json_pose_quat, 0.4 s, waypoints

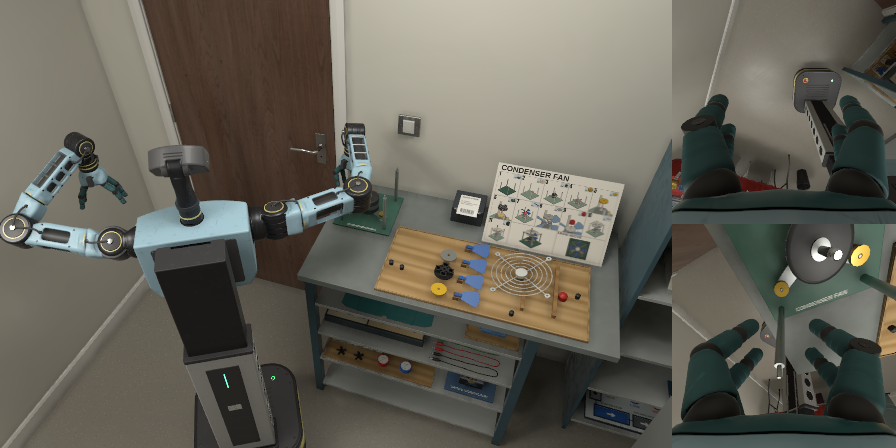R 413 -524 166, -11 15 -98, -79 -62 0, 51, tips 19 -33 131, 19 34 131, -19 33 131, -19 -33 131. L 339 321 314, 0 0 -100, 0 -100 0, 112, tips 19 66 131, 19 -66 131, -19 -66 131, -19 66 131. Base. Camera -1145 -244 1457, 72 -10 -69, -18 -98 -4
{"right": {"position": [0.413, -0.524, 0.166], "rotation": [0.041, -0.895, 0.436, 0.083], "gripper": 0.051, "thumb": [0.019, -0.033, 0.131], "index": [0.019, 0.034, 0.131], "middle": [-0.019, 0.033, 0.131], "ring": [-0.019, -0.033, 0.131]}, "left": {"position": [0.339, 0.321, 0.314], "rotation": [0.001, -1.000, 0.000, 0.001], "gripper": 0.112, "thumb": [0.019, 0.066, 0.131], "index": [0.019, -0.066, 0.131], "middle": [-0.019, -0.066, 0.131], "ring": [-0.019, 0.066, 0.131]}, "base": [0.000, 0.000, 0.000]}

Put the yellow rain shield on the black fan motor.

{"right": {"position": [0.337, -0.562, 0.191], "rotation": [0.032, -0.907, 0.415, 0.071], "index": [0.019, 0.034, 0.130], "middle": [-0.019, 0.034, 0.131]}}
